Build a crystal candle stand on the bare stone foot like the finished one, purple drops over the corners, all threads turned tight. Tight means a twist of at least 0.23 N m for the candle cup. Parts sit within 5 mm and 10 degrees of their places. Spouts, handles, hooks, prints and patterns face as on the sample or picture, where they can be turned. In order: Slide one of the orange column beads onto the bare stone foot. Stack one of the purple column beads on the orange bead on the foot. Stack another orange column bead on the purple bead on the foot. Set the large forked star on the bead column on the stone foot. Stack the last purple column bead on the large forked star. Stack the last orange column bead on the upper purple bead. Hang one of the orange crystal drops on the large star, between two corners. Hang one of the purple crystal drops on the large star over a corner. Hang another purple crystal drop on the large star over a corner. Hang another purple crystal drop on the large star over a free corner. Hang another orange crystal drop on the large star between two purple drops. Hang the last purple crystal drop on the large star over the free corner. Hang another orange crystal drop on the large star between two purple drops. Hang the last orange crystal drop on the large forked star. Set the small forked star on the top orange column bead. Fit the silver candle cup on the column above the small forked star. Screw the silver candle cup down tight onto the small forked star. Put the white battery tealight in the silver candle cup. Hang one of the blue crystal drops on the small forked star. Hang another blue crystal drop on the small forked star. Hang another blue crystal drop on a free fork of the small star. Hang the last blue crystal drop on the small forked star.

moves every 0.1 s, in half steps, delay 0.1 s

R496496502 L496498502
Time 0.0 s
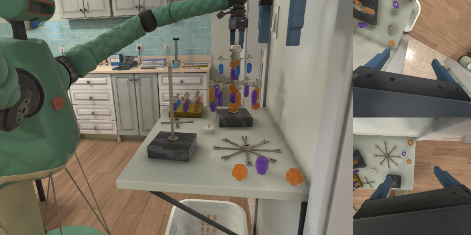C519 R547511379500600500510500400110e432459323 L567525553500600500490500600110e458488617

L498496503
L498496506 B499499500
L500496507 B499497500
L500498510 B498495500
L501498513 B498494500
L503498517 B497493500
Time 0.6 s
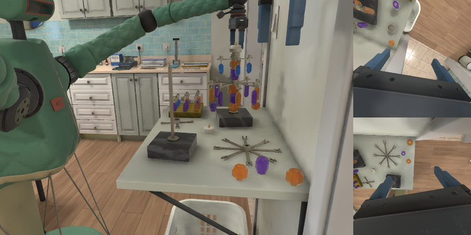C519 R546511377500600500510500400110e431459321 L567525554500600500490500600110e457489616

L503496520 B496491500
L504498522 B496490500
L503496524 B496489500
L506496526 B495488500
R499498502 L507498527 B494487500
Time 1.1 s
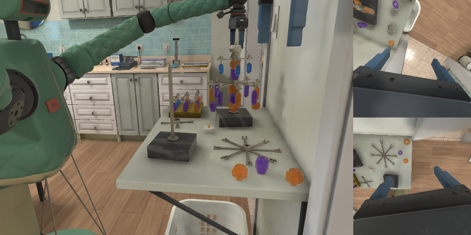C519 R545511372500600500510500400110e430459317 L567525554500600500490500600110e456489613

L506498529 B494486500
L507498532 B494485500
L507498532 B494484500
L507498535 B493484500
L507498535e510506493 B493484500
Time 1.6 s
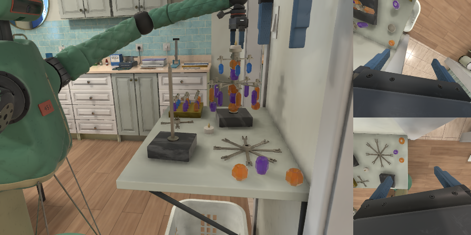C519 R543511365500600500510500400110e428459309 L567525554500600500490500600110e453491607

L507496535e511504491 B493484500
L507496535 B494483500
L507498535 B494484500
L508500533 B493484500
L510498534 B493484499
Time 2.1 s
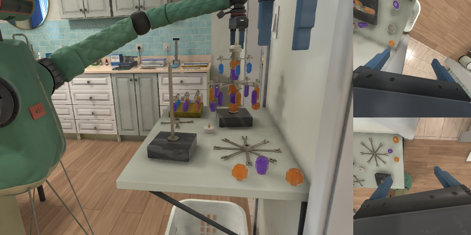C519 R540511356500600500510500400110e426459301 L567525553500600500490500600110e450491599

L507496532 B494485500
L505496531 B494486500
L505498531 B494486500
L505500528 B495487500
L505496523 B496489500
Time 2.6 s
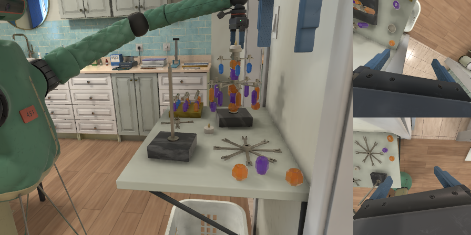C519 R537511347500600500510500400110e422459291 L567525553500600500490500600110e447493590

L505498523 B496490500
L503498520 B496491500
L500496517 B497492500
L501496516 B497493500
L501498513 B498495500
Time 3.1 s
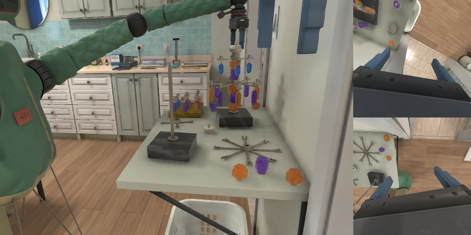C519 R536511343500600500510500400110e421459287 L567525553500600500490500600110e446494586

L500498507 B498497500
hold
L498498503
hold
hold
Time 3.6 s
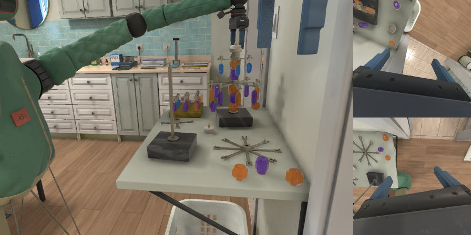C519 R536511342500600500510500400110e421459286 L567525553500600500490500600110e446494585

hold
L501506496500492497500
L503516490497480493492
L507532483495462489500
L512542479492446487486
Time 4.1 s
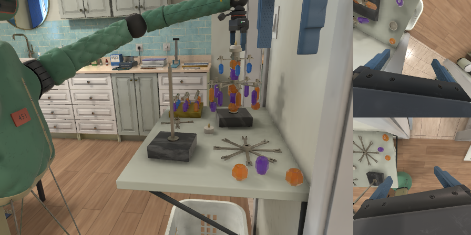C519 R536511342500600500510500400110e421459286 L568528551504600499477502597104e445495587

L517550473487434483500
L519550474484428481494e499522512
L516546474481424482500
L516540474478424482495
L516540474474424484500
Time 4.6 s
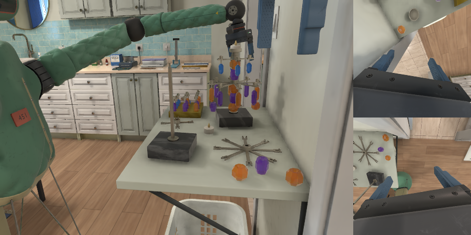C519 R536511342500600500510500400110e421459286 L573540545519598494430518569085e443499591

L515540476472426485495
L514540478469428485500e499522512
L514538478466428486495e497520510
L515538479462428488500e501524508
L515538476461430489495e504524505
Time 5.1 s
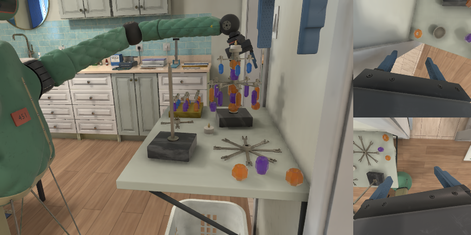C519 R536511342500600500510500400110e421459286 L578552538540591486408540497075e439504597

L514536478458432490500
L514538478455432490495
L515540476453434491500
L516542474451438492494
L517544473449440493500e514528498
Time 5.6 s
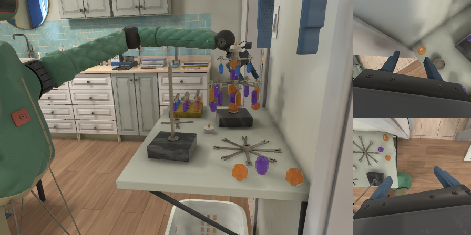C519 R536511342500600500510500400110e421459286 L582563532556580481432532434059e437510600

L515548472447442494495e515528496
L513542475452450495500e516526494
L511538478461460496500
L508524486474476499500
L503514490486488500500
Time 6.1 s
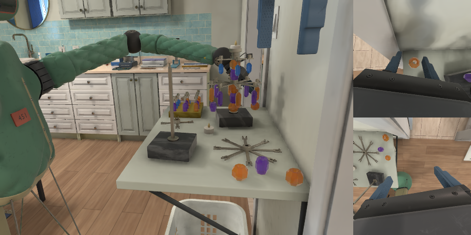C519 R536511342500600500510500400110e421459286 L586573526567571477464505407054e438514600

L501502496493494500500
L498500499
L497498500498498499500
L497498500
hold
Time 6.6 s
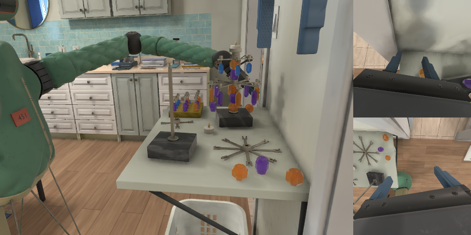C519 R536511342500600500510500400110e421459286 L586575525568569477468500405054e439515600

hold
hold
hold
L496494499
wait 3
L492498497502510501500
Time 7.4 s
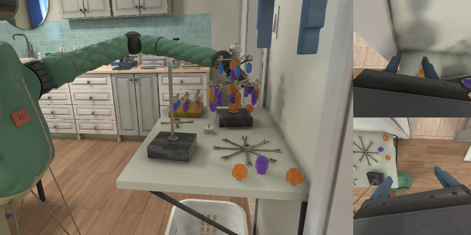C519 R536511342500600500510500400110e421459286 L586574525568569477468500405054e439515600

L487498491502520504500
L480498483504536505500e512540501
L476500475504550508500e516566502
L471500475503562507500e516580502
L469500471499568502500
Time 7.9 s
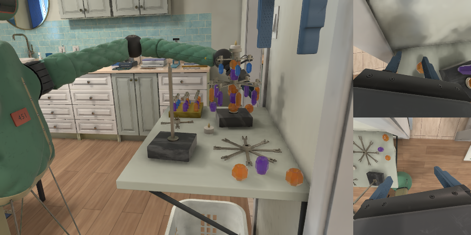C519 R536511342500600500510500400110e421459286 L583575522558573464447501415054e439522602

L469496471495568497500
L473496473493558495500
L478494479493542495500
L485496487495524497500
L492496494497510498500
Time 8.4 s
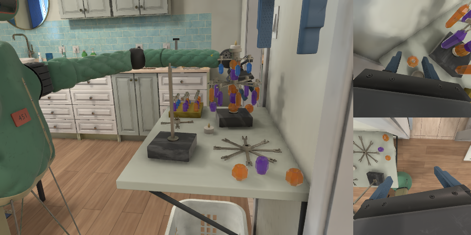C519 R536511342500600500510500400110e421459286 L576575515533571438412500453054e442536602

L496498499498504499500
hold
hold
hold
hold
L497506498
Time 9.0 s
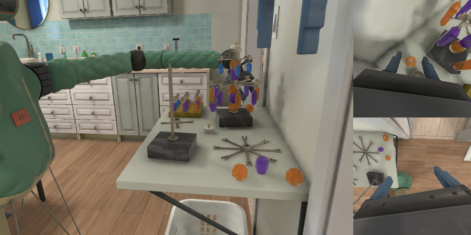C519 R536511342500600500510500400110e421459286 L575575515531569435410500457054e442538601

L497516498
L495532497
L498542496
L498544496e513522489
L498534499e509514491
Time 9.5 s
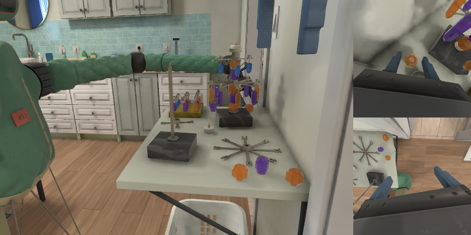C519 R536511342500600500510500400110e421459286 L575584514531569435410500457054e442542601

L497518500501498498500e510512493
L497508500e510512493
Le510510490
hold
L497498500500500500477
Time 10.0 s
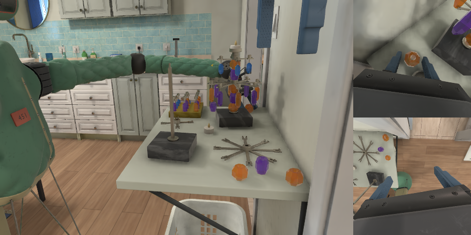C519 R536511342500600500510500400110e421459286 L575587514532570435410500456054e442542602

hold
L497498500
hold
hold
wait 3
L497486500
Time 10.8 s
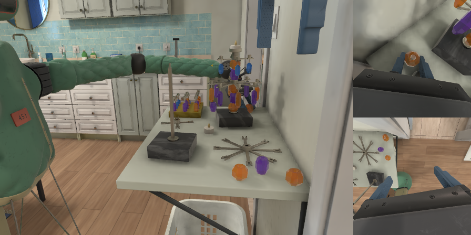C519 R536511342500600500510500400110e421459286 L575587514532570435410500456036e442542602

L494470501
L484444508500498500500
L468426517500496500500
L443424531500492500500
L421436542500492500500e436472545
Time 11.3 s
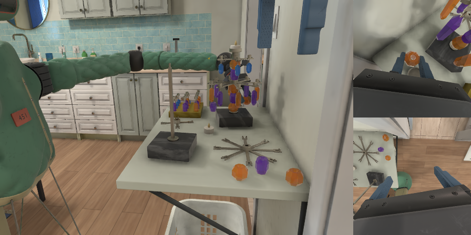C519 R536511342500600500510500400110e421459286 L569574517534570437411501454036e435537606

L409448548500492500500e425480550
L407452544500492500500e422486547
L402450533499492502500e419488545
L403446515499490502500e427486536
L408440488500490500500e443480525
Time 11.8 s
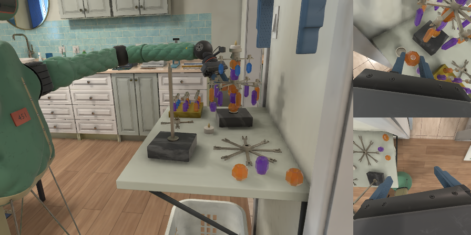C519 R536511342500600500510500400110e421459286 L548563526538570439415500447036e417532618

L416440459500488500500
L429444434500488500500
L443448418500490500500
L456452407500490500500
L462454402500490500500e539460476
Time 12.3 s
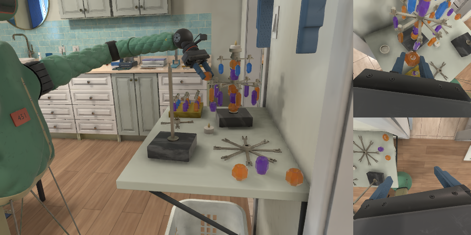C519 R536511342500600500510500400110e421459286 L528548510545570444422501438036e407525621

L463454400500490500500e544456473
L463452400500490500500e547454469
L462454399500490500500e553456464
L463454400500492500500e552450461
L463454400498492499500
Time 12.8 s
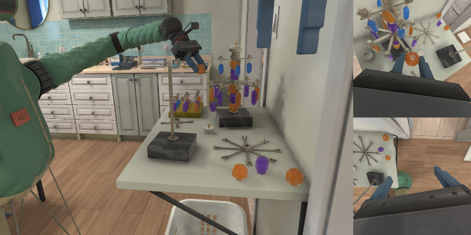C519 R536511342500600500510500400110e421459286 L519537484550570448427501431036e417512614

L463456400498490499500
L463456400500490500500
L464456403500492500500e557442440
L464454403500492500500e555436434
L462454402500492500500e556436429
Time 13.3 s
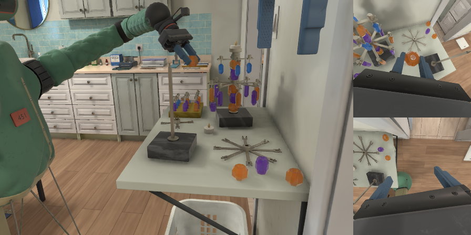C519 R536511342500600500510500400110e421459286 L512527461554570452433501426036e428500603

L464456403500492500500e554440425
L461456403498492499500e550440423
L457466405498494499500e547446421
L452476409498494499500e543448423
L454492427500496500500e536462432
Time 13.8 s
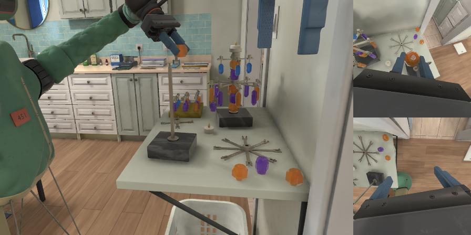C519 R536511342500600500510500400110e421459286 L501518434557569456438501421036e441480581

L460498446500496500500e527474448
L472502470
L484500488
hold
L496498499
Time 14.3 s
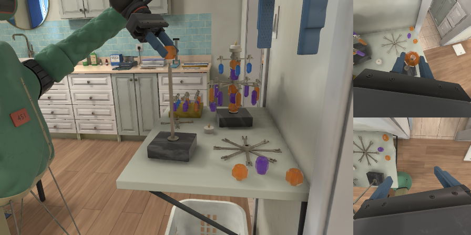C519 R536511342500600500510500400110e421459286 L495518426558569457440501420036e444476574

hold
hold
hold
hold
hold
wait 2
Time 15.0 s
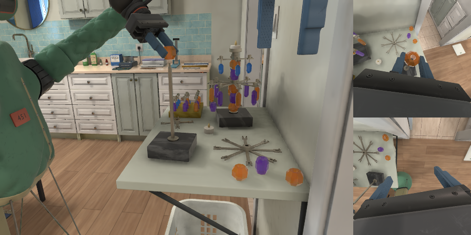C519 R536511342500600500510500400110e421459286 L495518425558569457440501420036e444475573

L498496503
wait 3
L497504500
L497512498
L497520498
L498522499
L497522500
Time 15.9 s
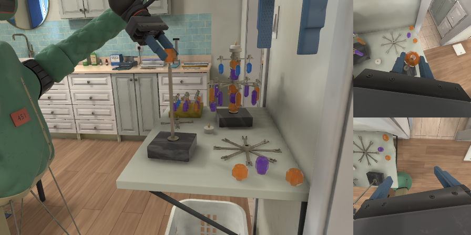C519 R536511342500600500510500400110e421459286 L495521425558569457440501420036e446477573

L496522502e512512497
L496530502e512514497
L498538503e515520496
L499556502e523532495
L499570502e531540495
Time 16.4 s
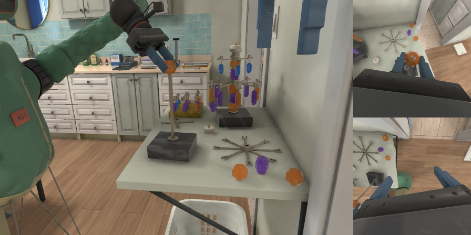C519 R536511342500600500510500400110e421459286 L495529425558569457440501420036e447479573

L496582502e533546494
L496584502e533550494
L496584502e533552494
L496582502e533554494
L497582500e534556490
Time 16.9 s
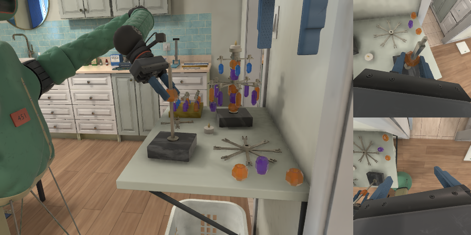C519 R536511342500600500510500400110e421459286 L495549425558569457440501420036e454489572

L497582500e533560492
L498580503e530558492
L498570503e526554494
L498550503e520544497
L497534500e515532496
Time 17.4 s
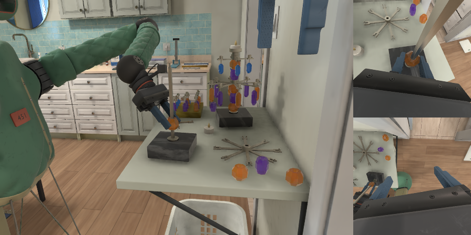C519 R536511342500600500510500400110e421459286 L495572425558569457440501420036e462504570

L497518500
L497510500500500500514
hold
hold
hold
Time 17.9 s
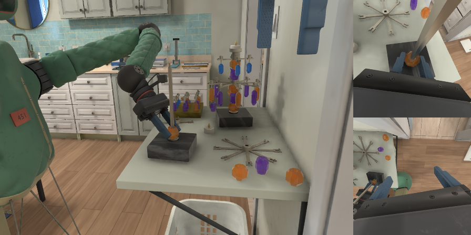C519 R536511342500600500510500400110e421459286 L495576425558569457440501420050e463506570

hold
hold
L490488507
L482476514502504501500
L471456526505510503500
L465436539507514505500e446448540
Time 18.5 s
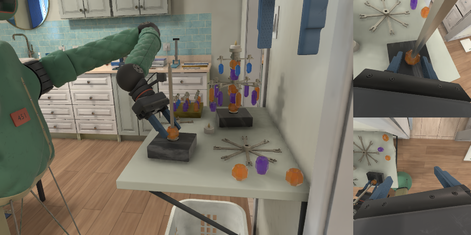C519 R536511342500600500510500400110e421459286 L493573426556570457438501421050e460503574

L466418547509520504500e430436553
L476408554511524505500e420442561
L490408559510528507500e418458559
L501412567511530508500e422482567
L516428578510534507500e434514568
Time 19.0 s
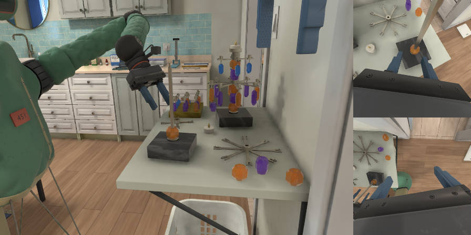C519 R535511342500600500510500400110e421459286 L487552440544577453424504435050e439489590

L526450587509538509500e448542566
L537470596507540507500
L541488598507540507497
L545500599505540506500
L546506597504538505500
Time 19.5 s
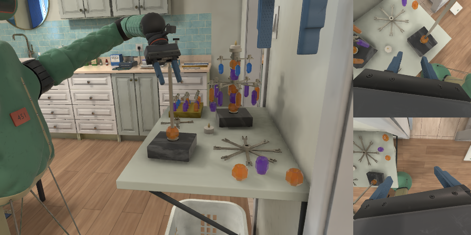C519 R536511342500600500510500400110e421459286 L496543463522582447407502464050e427503605

L547506595500538503500e489558526
L547506595499538504500e494550518
L549504597498538503500e502548511
L547508595496538502500e508544506
L548510594493538503500e514540500
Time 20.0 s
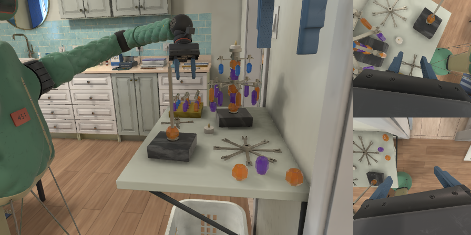C519 R536511342500600500510500400110e421459286 L509545487500582443400498497047e424516611

L550516595493538503500e521538495
L552526589490536503500e530542489
L551536580490536503500e536540484
L551552573489536502500e541544480
L549564562489532502500e547546475
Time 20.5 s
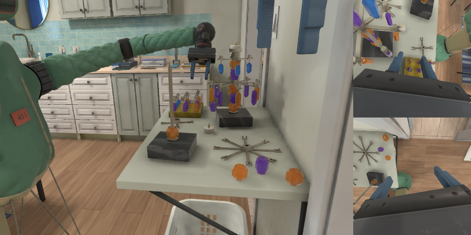C519 R536511342500600500510500400110e421459286 L521551508480578440404496527047e427524611

L548574554487528501500e550546472
L544578541489524502500
L535572530492518501500
L526556519494514501500
L515534510496508499500
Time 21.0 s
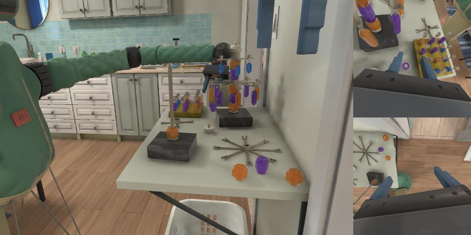C519 R536511342500600500510500400110e421459286 L534571522464570439413499550047e437536605

L505516503
L500504500
L499500502
hold
hold
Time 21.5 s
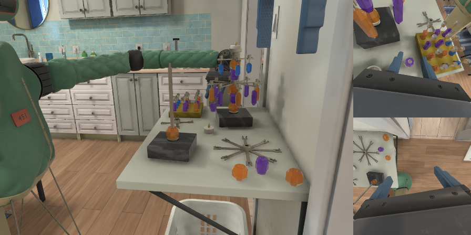C519 R536511342500600500510500400110e421459286 L536575523462569439415500552047e438538604

hold
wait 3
L498498499
L500496497
hold
hold
